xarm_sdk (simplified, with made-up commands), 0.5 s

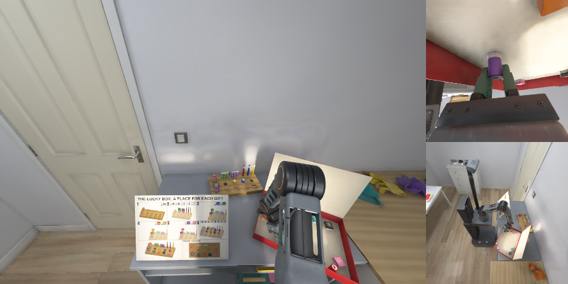R 382 -167 45, -33 -37 -87, 75 -66 0, 23. Base. Camera 30 167 808, 85 1 -53, 1 -100 0
arm.set_servo_cartesian([382.0, -167.2, 45.1, 179.9, 29.8, 48.6])
arm.set_gripper_position(207)
base.move(0.0, 0.0, 0.0)

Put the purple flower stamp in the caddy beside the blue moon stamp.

arm.set_servo_cartesian([391.8, -165.9, 112.6, 179.7, 29.0, 51.1])
arm.set_gripper_position(163)
base.move(0.1, 0.0, 0.0)
